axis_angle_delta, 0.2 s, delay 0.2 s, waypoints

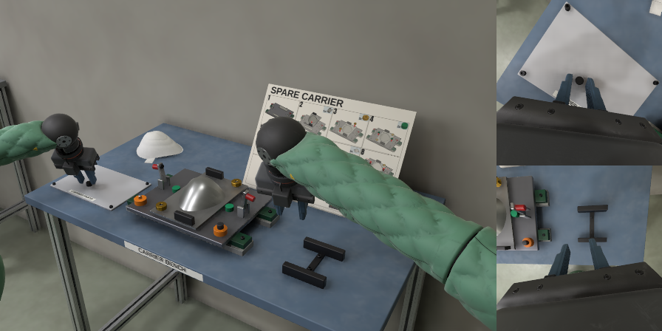R 732 -63 175, 38 10 -92, 25 -97 0, 37. L 731 610 30, 36 19 -91, 45 -89 0, 26. Base. Camera 12 -466 726, 72 51 -48, 57 -82 -1

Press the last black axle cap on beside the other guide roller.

right position: 0.0 0.0 0.0
left position: 0.1 0.0 -0.6; rotation: -0.32 -0.93 -0.19 0.1
base: 0.0 0.0 0.0
